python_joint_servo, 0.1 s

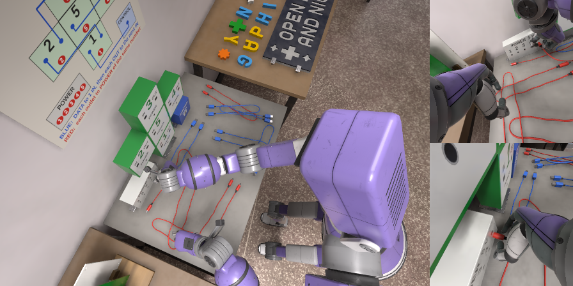R joints 67 2 -33 57 -3 -88 145, 647 -124 32, 53 23 -81, -24 -88 -41, 12, tips 17 27 106, 17 66 108, 6 43 72, -10 40 64. L joints 41 24 -33 121 10 -86 44, 472 93 98, 3 -10 -99, -100 -1 -3, 12, tips 17 -28 106, 17 -66 107, 6 -43 74, -10 -40 66. Torso joints 442. Base. Camera 369 98 1094, 6 -35 -93, -99 -15 -1
right.servo_j([1.177, 0.034, -0.574, 1.000, -0.046, -1.536, 2.532])
right.gripper.move(0.012)
right.move_thumb(0.017, 0.027, 0.106)
right.move_index(0.017, 0.066, 0.108)
right.move_middle(0.006, 0.043, 0.072)
right.move_ring(-0.010, 0.040, 0.064)
left.servo_j([0.713, 0.427, -0.574, 2.114, 0.168, -1.501, 0.763])
left.gripper.move(0.012)
left.move_thumb(0.017, -0.028, 0.106)
left.move_index(0.017, -0.066, 0.107)
left.move_middle(0.006, -0.043, 0.074)
left.move_ring(-0.010, -0.040, 0.066)
torso.move(0.442)
base.move(0.000, 0.000, 0.000)

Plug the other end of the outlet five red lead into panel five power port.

right.servo_j([1.147, 0.057, -0.569, 1.093, -0.045, -1.591, 2.525])
right.move_middle(0.006, 0.043, 0.073)
right.move_ring(-0.010, 0.040, 0.065)
left.servo_j([0.713, 0.426, -0.574, 2.114, 0.167, -1.501, 0.764])
